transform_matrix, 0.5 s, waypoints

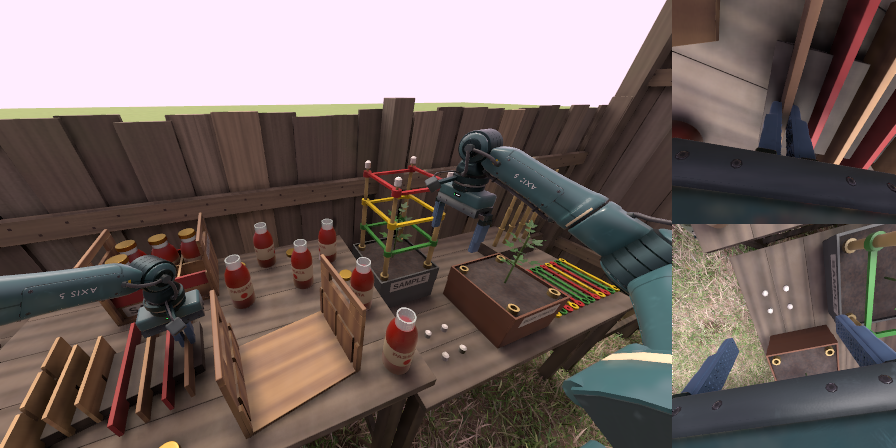R 460 -459 264, -1 0 -100, 100 0 -1, 110. L 542 199 53, 0 1 -100, -19 98 1, 7. Base. Camera 115 -30 563, 82 -29 -50, -33 -94 0
right matrix: -0.005 1.000 -0.009 0.460 1.000 0.005 0.002 -0.459 0.002 -0.009 -1.000 0.264; gripper: 0.110
left matrix: -0.982 -0.187 -0.002 0.542 -0.187 0.982 0.006 0.199 0.001 0.006 -1.000 0.053; gripper: 0.007
base: 0.000 0.000 0.000

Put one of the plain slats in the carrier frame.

left matrix: -0.864 -0.504 0.003 0.542 -0.504 0.864 0.005 0.196 -0.006 0.003 -1.000 0.252; gripper: 0.000
